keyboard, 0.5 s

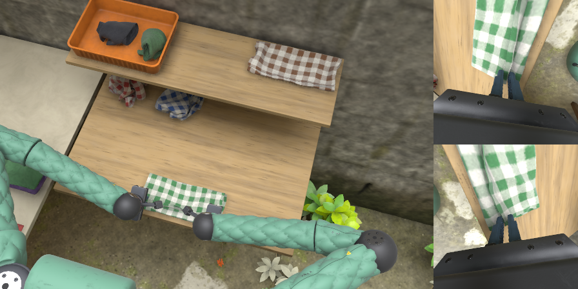R 4 1675 586, 13 89 44, 24 -46 85, 11. L -249 1674 650, 13 89 44, -24 46 -85, 11. Base. Camera 1705, 0 89 46, 100 -1 0

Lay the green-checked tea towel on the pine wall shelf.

R> a6 r14 s24 k10 e5 j4 L> a6 r13 s21 k10 q5 j2
